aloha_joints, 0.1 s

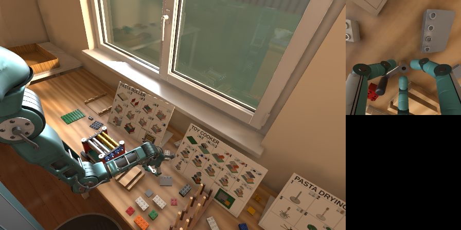R joints 1 8 86 21 -60 147, 487 26 27, 0 0 -100, -89 -46 1, 32, tips 0 -24 152, 21 12 152, -21 12 152. Torso joints 682. Base. Camera 161 -458 918, 49 58 -64, 81 -57 10
[0.016, 0.138, 1.507, 0.359, -1.043, 2.559, 0.22, 0.000, -0.024, 0.152, 0.021, 0.012, 0.152, -0.021, 0.012, 0.152, 0.682, 0.000, 0.000, 0.000]

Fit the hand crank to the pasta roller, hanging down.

[0.017, 0.138, 1.480, 0.366, -1.015, 2.546, 0.21, 0.000, -0.023, 0.152, 0.021, 0.012, 0.152, -0.021, 0.012, 0.152, 0.682, 0.000, 0.000, 0.000]
